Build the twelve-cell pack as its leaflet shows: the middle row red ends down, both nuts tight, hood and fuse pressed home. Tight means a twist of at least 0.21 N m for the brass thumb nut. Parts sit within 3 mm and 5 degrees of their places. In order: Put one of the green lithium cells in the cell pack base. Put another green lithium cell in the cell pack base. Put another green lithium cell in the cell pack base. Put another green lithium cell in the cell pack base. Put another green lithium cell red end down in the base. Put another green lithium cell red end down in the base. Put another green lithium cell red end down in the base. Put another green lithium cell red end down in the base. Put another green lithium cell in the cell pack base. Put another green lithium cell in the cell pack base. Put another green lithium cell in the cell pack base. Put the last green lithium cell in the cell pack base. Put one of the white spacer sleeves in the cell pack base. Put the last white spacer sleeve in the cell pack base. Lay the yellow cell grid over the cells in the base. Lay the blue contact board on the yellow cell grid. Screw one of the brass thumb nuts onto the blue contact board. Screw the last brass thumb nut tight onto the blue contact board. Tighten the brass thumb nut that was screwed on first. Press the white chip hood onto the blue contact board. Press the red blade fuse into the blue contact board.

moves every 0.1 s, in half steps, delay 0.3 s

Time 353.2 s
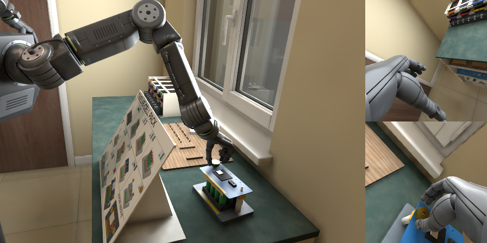C522 R534596424500600499590500544035t510513604i520561606m505561605r492534556l482533550e478499445 L333533542500600500472500404080t513510603i518411604m503410605r489410602l476412586e260480481

hold
Rt499499500
hold
R496498499
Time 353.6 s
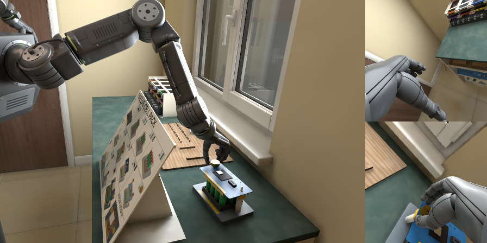C522 R532596424500600500590500544030t513518604i520561606m505561605r492534556l482533550e477498446 L333533541500600500472500404080t513510603i518411604m503410605r489410602l476412586e260480481

R483498501
R474496497
R491496464
R519498433
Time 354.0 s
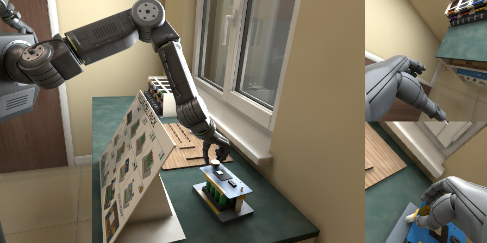C522 R532596424500600500590500544031t513518604i520561606m505561605r492534556l482533550e477498446 L333533542500600500472500404080t513510603i518411604m503410605r489410602l476412586e260480481

R541500443
R548500478m500495499e516516473
R522500531i499496499m500499500
R490498566
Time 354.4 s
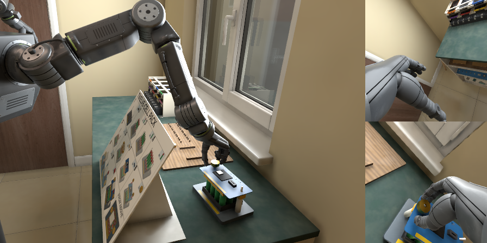C522 R532596419500600500590500544034t513518604i521564606m505563606r492534556l482533550e478498445 L333533542500600500472500404080t513510603i518411604m503410605r489410602l476412586e260480481

R457496556
R446496522i500501500
R472498467t504505500
R509500426t501502500
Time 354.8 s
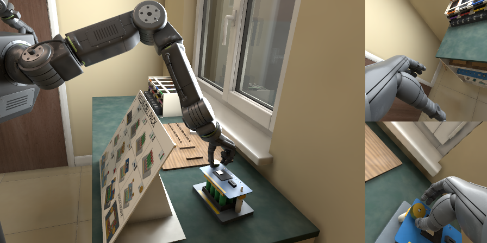C522 R535596422500600499590500543034t509514604i520560605m505561605r492534556l482533550e479499444 L333533541500600500472500404080t513510603i518411604m503410605r489410602l476412586e260480481

R538500438e526520453
R548500478
R522500531i499496500
R490498566500500500500
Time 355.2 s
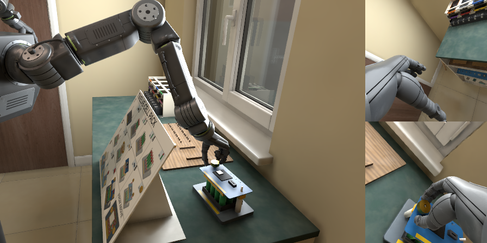C522 R532596419500600500590500544033t513518604i521564605m506563606r492534556l482533550e478498445 L333533542500600500472500404080t513510603i518411604m503410605r489410602l476412586e260480481

R457496556
R446496522t504502500
R472498467t505504500
R509500426t501501500e521514456
